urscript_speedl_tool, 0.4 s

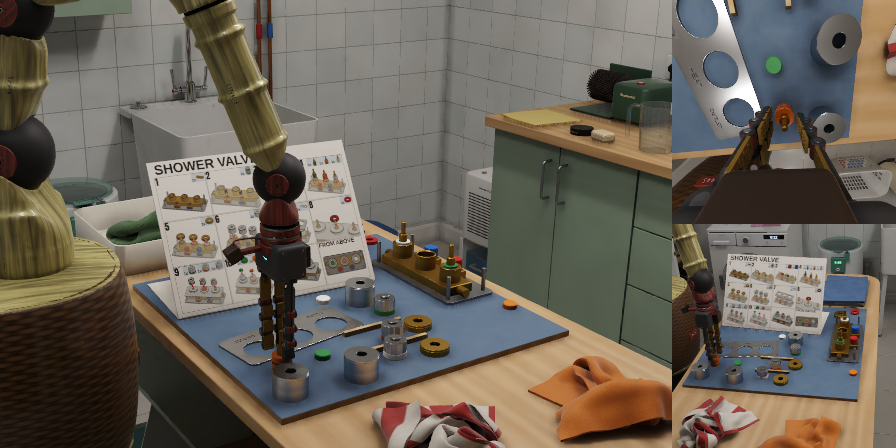R -85 688 1419, 0 100 0, 48 0 -88, 38. Base. Camera 755, 0 32 95, 100 -1 0

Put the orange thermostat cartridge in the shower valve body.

speedl(in_tool([0.001, 0.001, -0.002, 0.00, 0.00, 0.00]), a=5)
rq_move(240)
set_base([0.000, 0.000, 0.000])
